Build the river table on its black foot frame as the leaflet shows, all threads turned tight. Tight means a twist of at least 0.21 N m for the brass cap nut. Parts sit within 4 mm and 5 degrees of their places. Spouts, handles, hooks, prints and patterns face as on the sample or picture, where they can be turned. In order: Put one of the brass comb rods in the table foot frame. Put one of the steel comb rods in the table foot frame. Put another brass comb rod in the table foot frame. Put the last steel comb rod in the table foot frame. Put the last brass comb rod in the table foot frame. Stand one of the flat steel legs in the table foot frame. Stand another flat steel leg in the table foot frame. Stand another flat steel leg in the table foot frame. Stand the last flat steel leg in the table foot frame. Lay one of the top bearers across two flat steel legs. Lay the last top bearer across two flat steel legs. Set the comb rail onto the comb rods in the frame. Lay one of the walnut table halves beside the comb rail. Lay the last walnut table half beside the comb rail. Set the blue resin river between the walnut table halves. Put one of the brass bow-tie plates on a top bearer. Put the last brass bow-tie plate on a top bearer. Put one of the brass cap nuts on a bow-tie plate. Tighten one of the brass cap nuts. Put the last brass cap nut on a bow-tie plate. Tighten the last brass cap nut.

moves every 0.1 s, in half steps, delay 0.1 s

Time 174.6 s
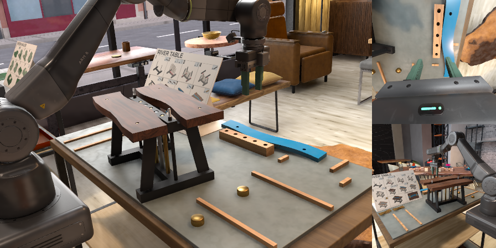C520 R548581526497600503570500572055e467498487

R563574514502488500500
R551582512502488500500
R540588510502490500500
R528588508502492500500
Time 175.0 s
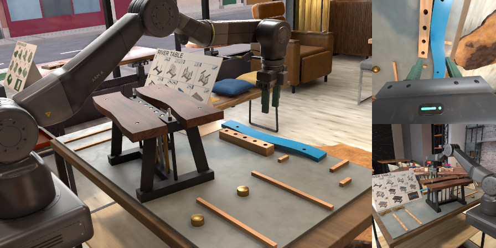C520 R560600529496600504563500578055e479519491

R517582503502494498500
R506564501
R500546500
R498528500
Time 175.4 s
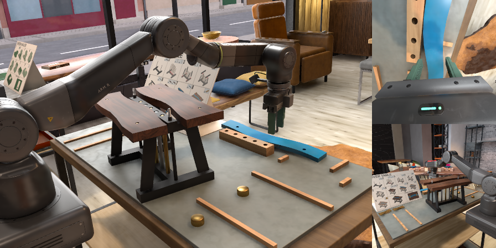C520 R562615529496600505561499579055e482528493

R498516500
R498506500
hold
hold
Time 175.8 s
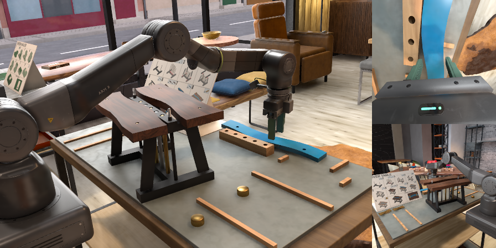C520 R562617529496600505561499579055e482530493

R498496498
hold
hold
R498512500
R498524500
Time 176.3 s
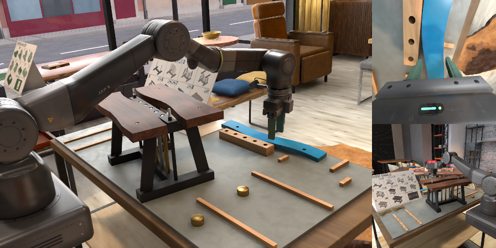C520 R562617529496600505561499579055e483530493

R498524500
R498516498
R498508498
hold
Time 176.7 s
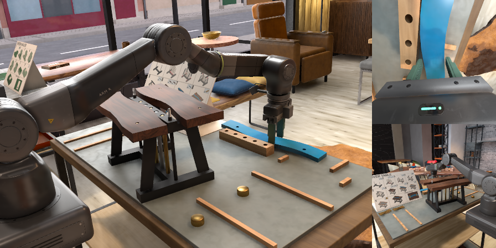C520 R562622529496600505561499579055e483532494

hold
R498498500500498500460
R498498500500498500460
R498498498500500500460
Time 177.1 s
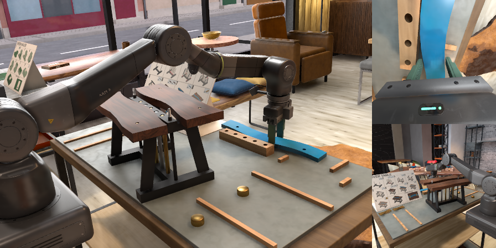C520 R562622530496600505560499580051e483533494

R498498498500500500490
R498498498500500500490
R498498500500500500490
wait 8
R496490501
R496480501
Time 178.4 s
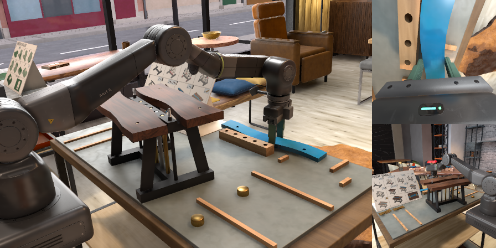C520 R562622530496600504560499580051e483533494

R498468500
R498462498
R498458498
R498460498
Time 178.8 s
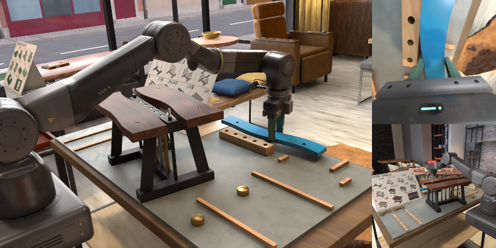C520 R562616530496600504560499580051e482529493

R498474498
hold
R498498500502500502500
hold
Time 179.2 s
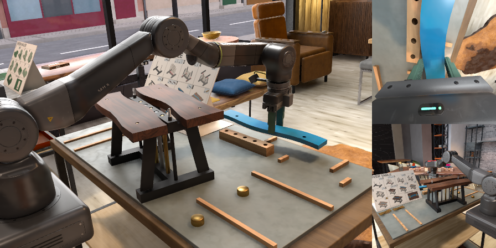C520 R562612530496600504560499580051e482527493

R498496498
R498492498
R498480498
R498462498500498500500
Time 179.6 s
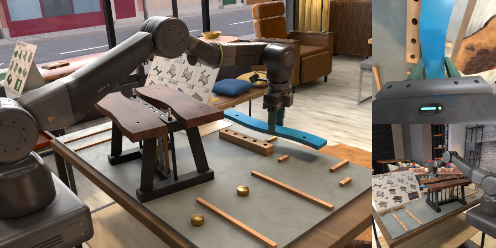C520 R562612530496600505560499580051e482527492

R496438499500490498500
R492418499502482498500
R486404498502466498500
R481398495502452498500
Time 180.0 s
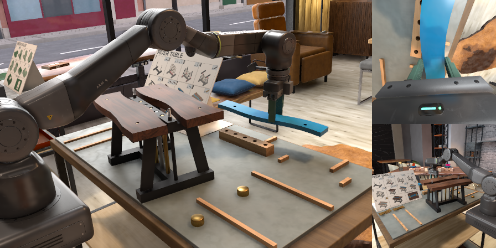C520 R562600530496600505554498584051e480521492

R475402494502444498500
R469408493502438498500
R460416492501436496500
R454420491501436496500
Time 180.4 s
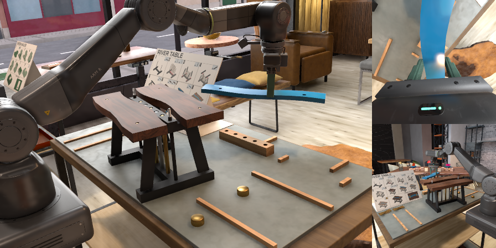C520 R556577528497600504508496600051e472504488

R446426488500436498500
R439434485500436498500
R429444485500436498500
R423452484500436498500
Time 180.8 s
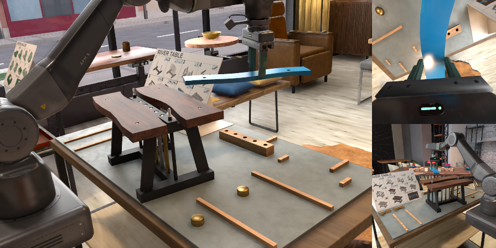C520 R544562526498600503458496591051e460488483

R416464483500436498500
R414474483500436498500
R412482483500436498500
R412490481500436498500
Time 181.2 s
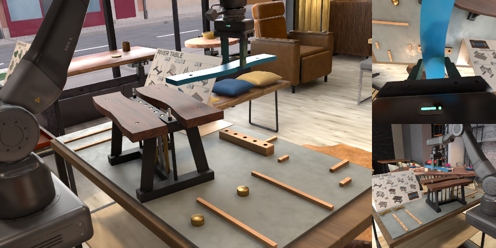C520 R528556523499600502423497564051e448477479

R412496481500436498500
R412500479498436500500
R412502479498436500500
R412502481498436498500
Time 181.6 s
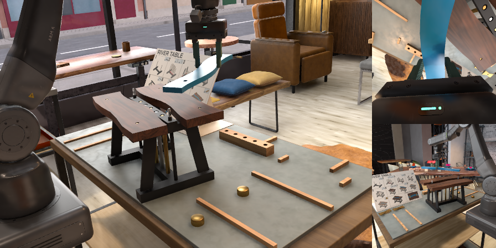C520 R506556518499600502401499513051e431465470

R410504482498436498500
R410506482498436500500
R406508480500440500500
R402512479500448498500
